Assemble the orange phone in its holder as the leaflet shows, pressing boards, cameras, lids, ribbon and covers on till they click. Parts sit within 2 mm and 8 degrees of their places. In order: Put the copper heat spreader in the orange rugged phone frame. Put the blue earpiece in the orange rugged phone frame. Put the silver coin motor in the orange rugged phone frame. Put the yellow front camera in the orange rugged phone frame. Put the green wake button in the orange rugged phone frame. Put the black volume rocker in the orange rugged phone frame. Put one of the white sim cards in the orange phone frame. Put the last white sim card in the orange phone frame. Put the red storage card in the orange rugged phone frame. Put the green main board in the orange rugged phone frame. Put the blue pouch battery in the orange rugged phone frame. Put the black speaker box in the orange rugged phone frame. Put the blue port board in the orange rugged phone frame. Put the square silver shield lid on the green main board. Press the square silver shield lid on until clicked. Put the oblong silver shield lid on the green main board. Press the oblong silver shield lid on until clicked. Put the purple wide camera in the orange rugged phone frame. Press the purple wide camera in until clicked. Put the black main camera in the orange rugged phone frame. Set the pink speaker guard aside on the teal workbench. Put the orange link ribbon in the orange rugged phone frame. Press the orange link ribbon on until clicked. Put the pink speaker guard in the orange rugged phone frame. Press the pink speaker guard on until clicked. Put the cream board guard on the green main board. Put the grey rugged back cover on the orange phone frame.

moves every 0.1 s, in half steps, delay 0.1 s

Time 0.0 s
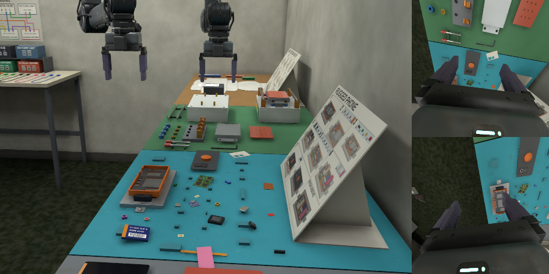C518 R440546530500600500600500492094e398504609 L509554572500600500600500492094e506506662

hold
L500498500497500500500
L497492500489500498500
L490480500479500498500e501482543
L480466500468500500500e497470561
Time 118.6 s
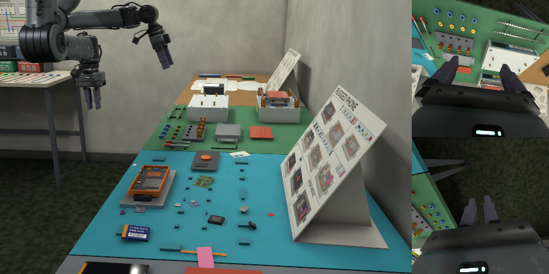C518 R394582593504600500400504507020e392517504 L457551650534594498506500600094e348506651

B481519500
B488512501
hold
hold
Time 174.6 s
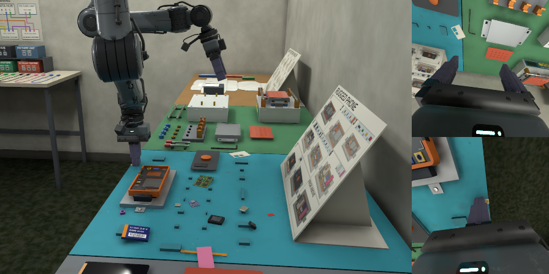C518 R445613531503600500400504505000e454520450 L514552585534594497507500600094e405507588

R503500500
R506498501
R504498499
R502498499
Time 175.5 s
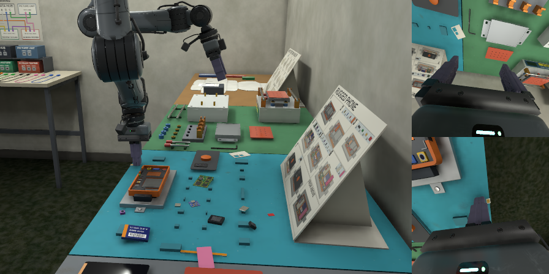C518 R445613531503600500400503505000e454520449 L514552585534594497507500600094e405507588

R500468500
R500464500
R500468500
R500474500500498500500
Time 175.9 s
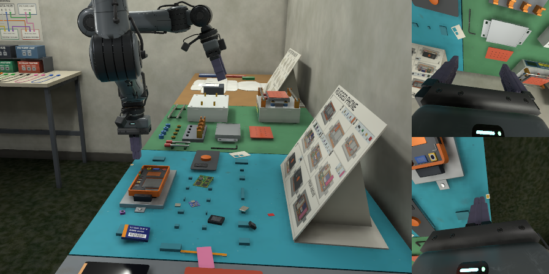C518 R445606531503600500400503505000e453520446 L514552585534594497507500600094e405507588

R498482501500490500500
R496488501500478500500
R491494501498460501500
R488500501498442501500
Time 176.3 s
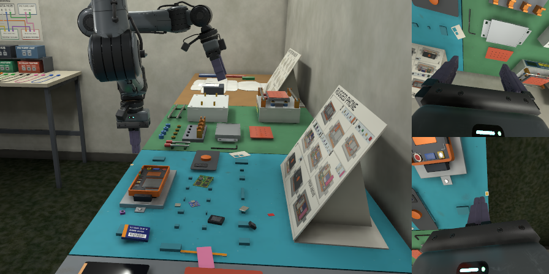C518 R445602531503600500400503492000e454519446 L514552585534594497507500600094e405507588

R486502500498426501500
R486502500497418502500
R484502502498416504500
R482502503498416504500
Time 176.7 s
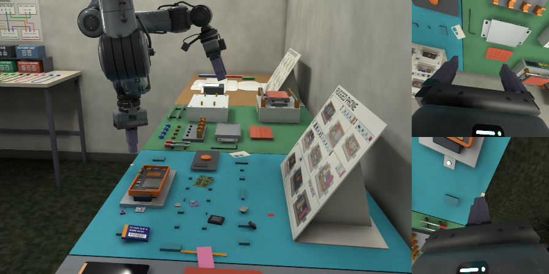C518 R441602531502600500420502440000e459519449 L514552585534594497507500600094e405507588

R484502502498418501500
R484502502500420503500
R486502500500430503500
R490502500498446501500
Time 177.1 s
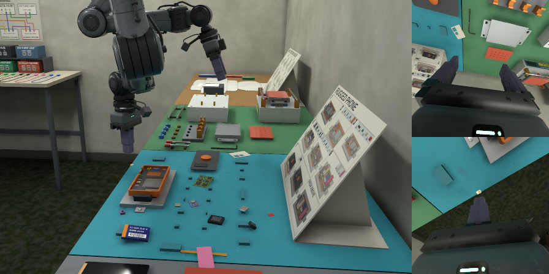C518 R438603531500600500471500404000e466519455 L514552585534594498507500600094e405507588

R493502500498466501500
R496500501501484502500
hold
R502500499500500500500
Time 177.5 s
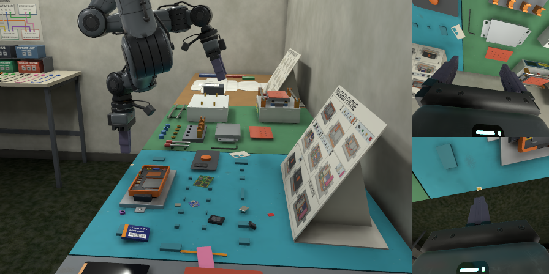C518 R437603531500600500493500400000e468519457 L514552585534594497507500600094e405507588

hold
hold
R498510501500500500519
R497522500
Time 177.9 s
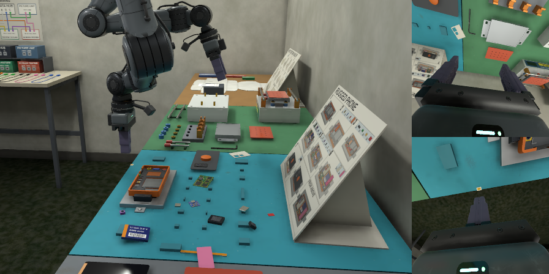C518 R436604531500600500493500400000e469519458 L514552585534594497507500600094e405507588

R497534500
R500540500
R500534500
R500522500
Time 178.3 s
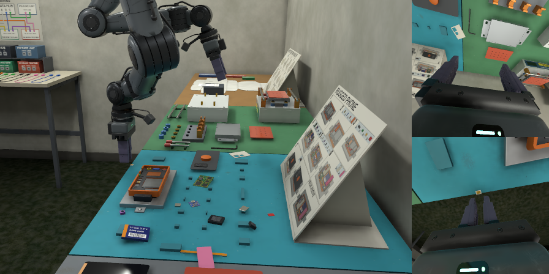C518 R436612531500600500493500400019e471518461 L514552585534594498507500600094e405507588

R500514500
R500510500
R502504499
R504500499
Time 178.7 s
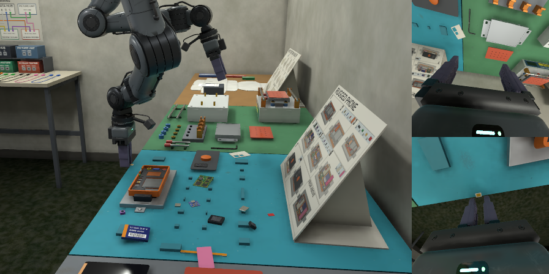C518 R436614531500600500493500400019e471518462 L514552585534594497507500600094e405507588

hold
hold
R500500500500500500497
hold
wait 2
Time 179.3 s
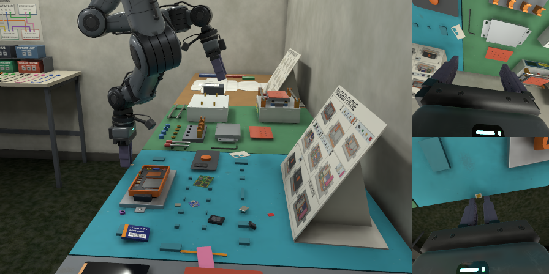C518 R437614531500600500493500400017e471518462 L514552585534594497507500600094e405507588

R500500500500500500497
hold
R500500500500500500497
hold
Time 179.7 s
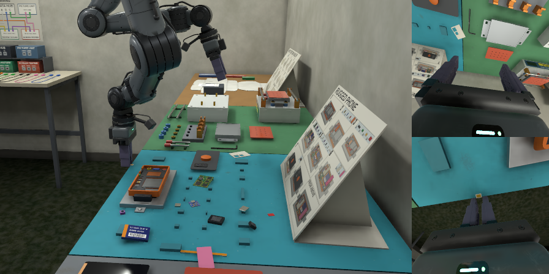C518 R437614531500600500493500400012e471518462 L514552585534594497507500600094e405507588

hold
R500494500
R500484500
R500470500
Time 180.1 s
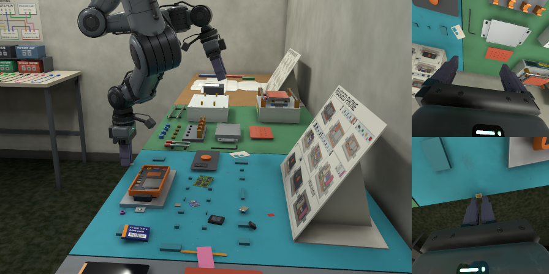C518 R437612531500600500493500400012e471518461 L514552585534594497507500600094e405507588

R500460500
R500458500
R500462500500502500500
R502476496500508500500
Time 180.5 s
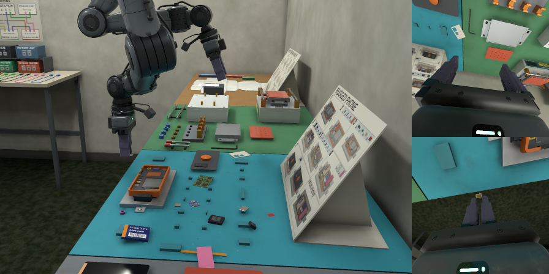C518 R437603531500600500492500400012e469518457 L514552585534594497507500600094e405507588

R503490493498514501500
R505498489497522500500
R508500487499532498500
R510500480500544500500
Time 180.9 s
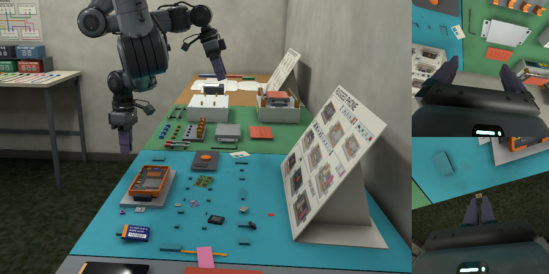C518 R438602529500600499475499403012e465519453 L514552585534594497507500600094e405507588

R513500473500554500500
R515500470502564499500
R517500466502572499500
R519500464500578500500
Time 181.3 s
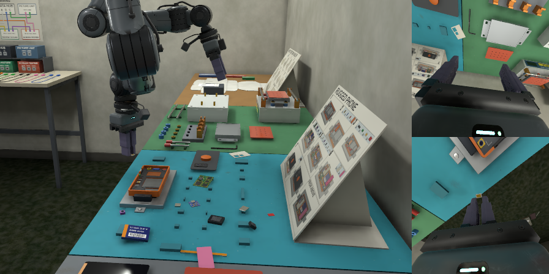C518 R441602523500600500433500425012e461517442 L514552585534594497507500600094e405507588

R518500463500580500500
R518500463500580500500e476486453
R520500463500580500500
R520502463500582500500
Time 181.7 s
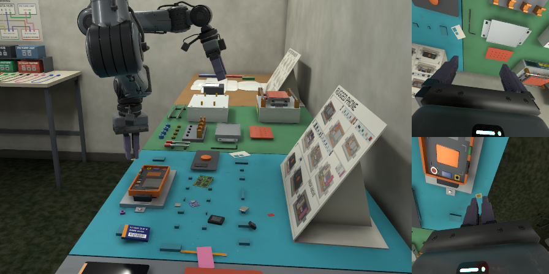C518 R446602515499600500403499478012e455514431 L514552585534594497507500600094e405507588

R519500462500582500500
R519500462499580498500
R520500463499580498500
R520500463502582499500
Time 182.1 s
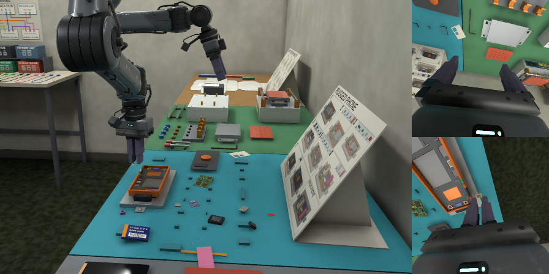C518 R450602506499600500408500539012e444511424 L514552585534594497507500600094e405507588

R519500462502582499500
R519500462500580500500
R519500464499578498500
R518500467499574498500
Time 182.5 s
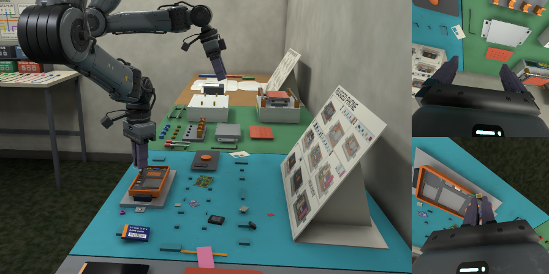C518 R454602498500600500448500586012e432507420 L514552585534594497507500600094e405507588

R518500467500568500500e453488499
R513500471500558500500
R513500476499548498500
R508502484500538500500
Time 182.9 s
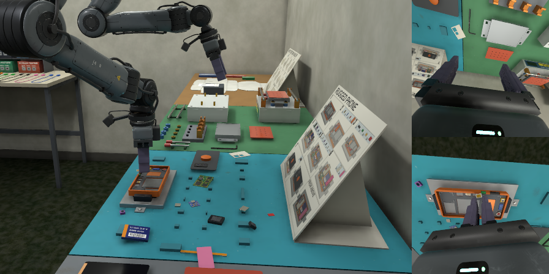C518 R458602492500600500492500600012e422505420 L514552585534594497507500600094e405507588

R506502488500528500500
R504504492500516500500
R505508497499508498500
R502508499500504500500
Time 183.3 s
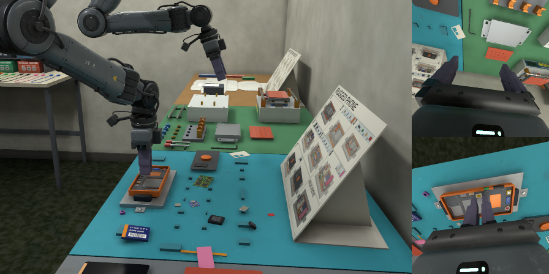C518 R459603490500600500507500600012e419505421 L514552585534594497507500600094e405507588

R500506500
R499502498500500500500
hold
R500500500
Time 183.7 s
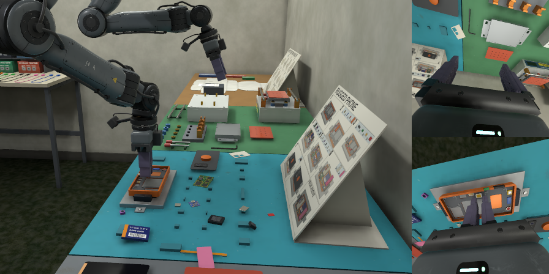C518 R459604490500600500507500600012e418505421 L514552585534594497507500600094e405507588

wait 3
R500500500500502500500
R500500500500504500500
R499502498499506498500
R499502498499506498500
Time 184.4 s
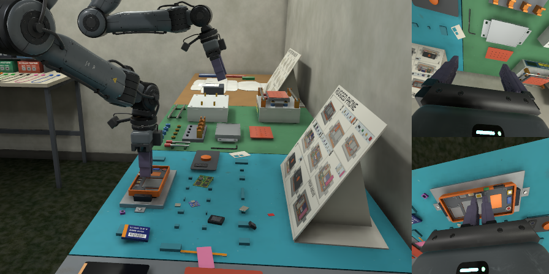C518 R459604490500600500509500600012e418505422 L514552585534594497507500600094e405507588

R499502498
R500504500
R500506500
R501506502
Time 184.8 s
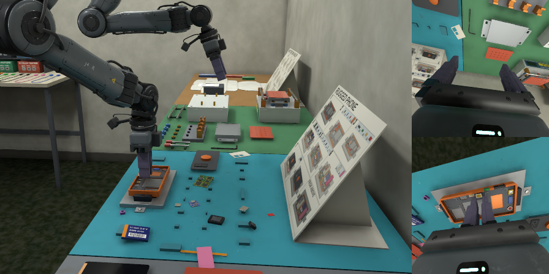C518 R458605490501600500511500599012e418505422 L514552585534594497507500600094e405507588

R500506500
R500506500
R500506500
hold
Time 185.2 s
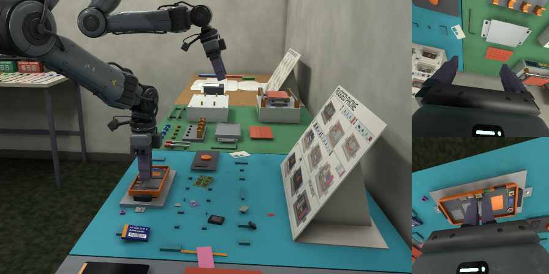C518 R459606490501600500511500599012e418505422 L514552585534594497507500600094e405507588

hold
hold
R502500499
hold
hold
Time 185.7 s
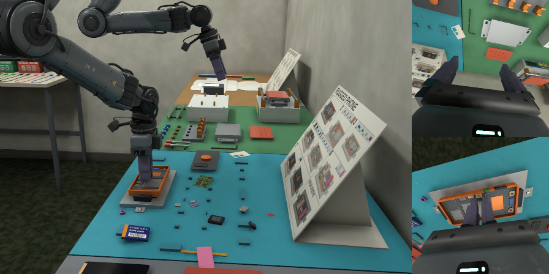C518 R459606490501600500511500599012e418505422 L514552585534594497507500600094e405507588

hold
R500500500500500500503
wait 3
R500498500
R500492500
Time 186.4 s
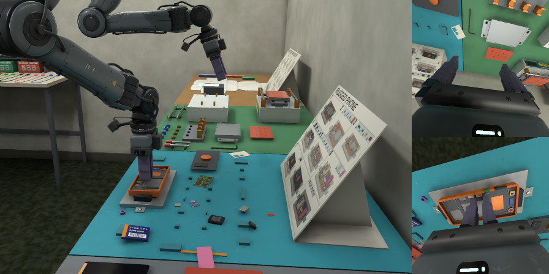C518 R459606490501600500511500599015e418505422 L514552585534594497507500600094e405507588

R500486500
R502482499
R505484497
R510490493
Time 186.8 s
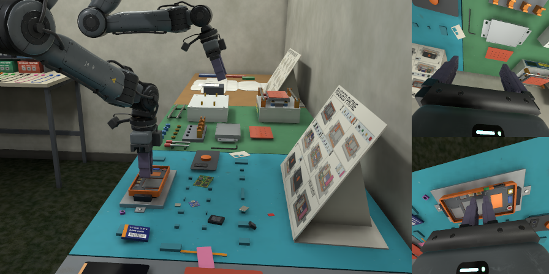C518 R459603490501600500511500599015e418504421 L514552585534594497507500600094e405507588

R527496486500498500500
R553498477500494500500
R578502464500492500500
R598504452498490501500
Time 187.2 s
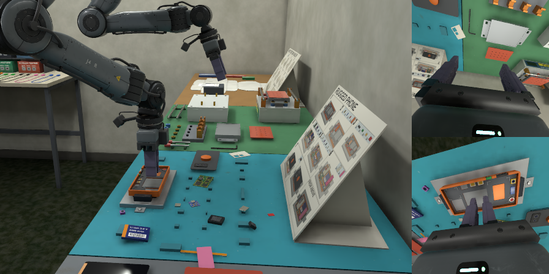C518 R468602486501600500508500600015e416506425 L514552585534594497507500600094e405507588

R611504442498488501500e522534548
R622502440498488501500
R624502436497488500500
R622504440497486500500
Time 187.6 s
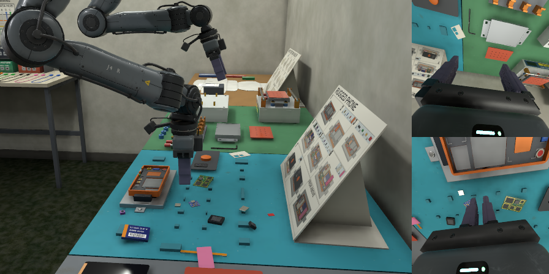C518 R493603473501600499500501600015e424514436 L514552585534594497507500600094e405507588

R623504439498486501500
R626502439498488501500
R620502441497488500500
R610502444497488500500
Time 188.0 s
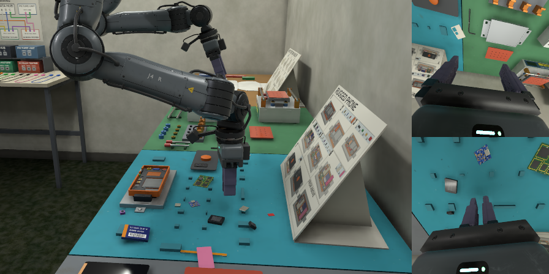C518 R520604460501600498490502599015e446518440 L514552585534594498507500600094e405507588

R594502452500490500500
R573500465500492500500
R547500476
R525500487499498498500
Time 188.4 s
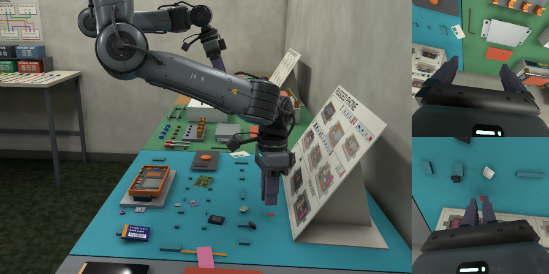C518 R539604451501600497483503598015e463516439 L514552585534594498507500600094e405507588

hold
R502500499
hold
hold
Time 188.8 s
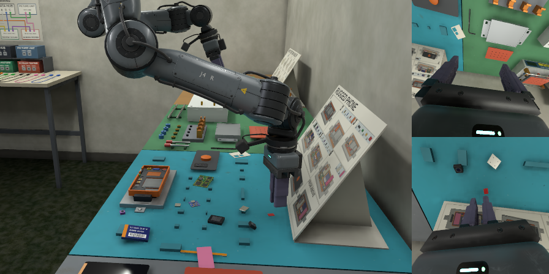C518 R541604450501600497482503598015e464516439 L514552585534594497507500600094e405507588

R496510498500500500497
R493520497
R492528496
R492534496
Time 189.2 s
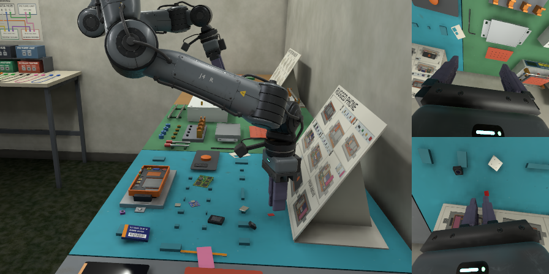C518 R541607450501600497482503598015e464516439 L514552585534594497507500600094e405507588

R493530497500500500497
R496520501
R500512500500500500497
R501508502
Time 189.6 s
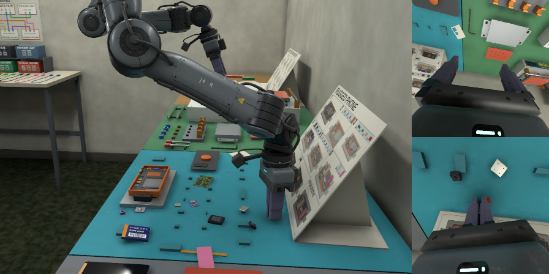C518 R539613449501600497482503598001e464515438 L514552585534594497507500600094e405507588

R501504502
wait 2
R500502507
R499502513
R498502521
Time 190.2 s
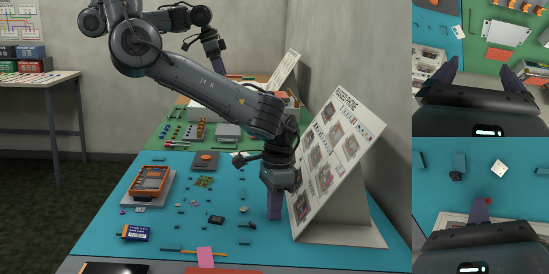C518 R539613450501600497482503598000e465515439 L514552585534594497507500600094e405507588

R495502528
R493502532
R493502535
R491502536
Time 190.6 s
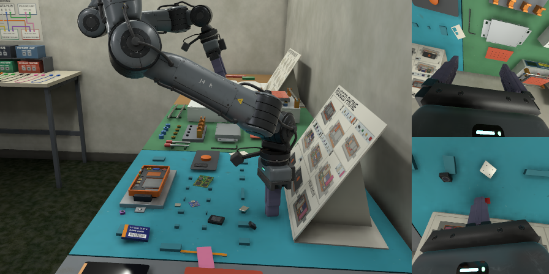C518 R539613454501600497482503598000e464516440 L514552585534594497507500600094e405507588

R491502539
R492502537
R494502536
R494502539
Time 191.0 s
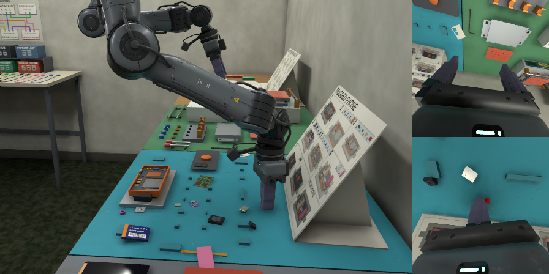C518 R537613463501600496482504598000e462517443 L514552585534594497507500600094e405507588

R494502539
R494502539
R493502535500500500500
R492502537
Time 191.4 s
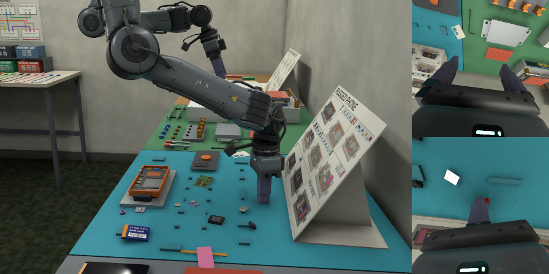C518 R536613470501600497482504598000e462518446 L514552585534594497507500600094e405507588

R492502537500498500500
R492502537500492500500
R492502537502486499500
R494502539502478499500
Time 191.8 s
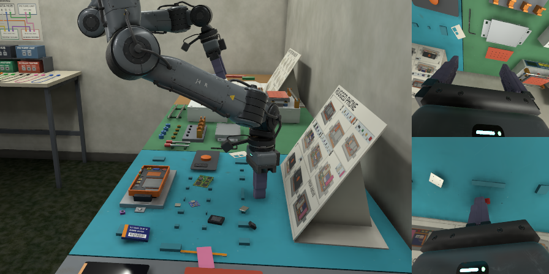C518 R534613478501600496478504597000e462519448 L514552585534594497507500600094e405507588

R492502537500468500500e517496496
R491502536501458502500
R488502535501452502500
R486502535500448500500
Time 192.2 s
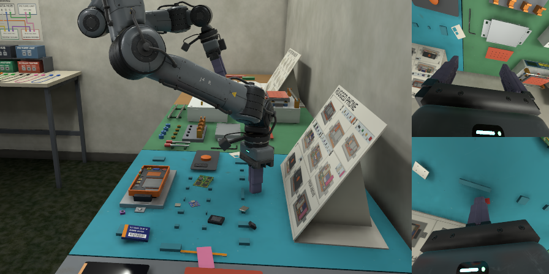C518 R532613486502600497453504588000e465518447 L514552585534594497507500600094e405507588

R483502532502448499500
R479502530501456502500
R475502527501464502500
R471502528501474502500
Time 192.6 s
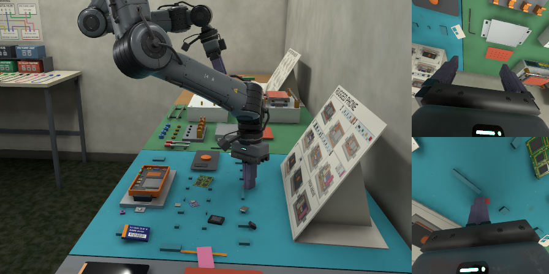C518 R529613492503600497425504566000e467517446 L514552585534594497507500600094e405507588

R469502525500486500500
R469502522
R469502522500502500500
R469502522500510500500
